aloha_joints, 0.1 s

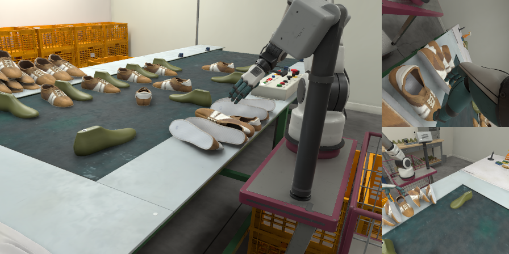R joints 63 23 10 130 -131 -59 -11, 600 -315 113, 50 3 -87, 0 100 4, 79, tips 15 0 124, 21 94 126, 4 94 125, -12 95 121. Camera 149 905 477, 45 -82 -36, -87 -49 4
[1.100, 0.409, 0.173, 2.266, -2.293, -1.033, -0.192, 0.82, 0.015, 0.000, 0.124, 0.021, 0.094, 0.126, 0.004, 0.094, 0.125, -0.012, 0.095, 0.121]

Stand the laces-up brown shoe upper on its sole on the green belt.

[1.097, 0.498, 0.175, 2.293, -2.248, -0.949, -0.287, 0.82, 0.015, 0.000, 0.124, 0.021, 0.095, 0.125, 0.004, 0.094, 0.126, -0.012, 0.095, 0.121]
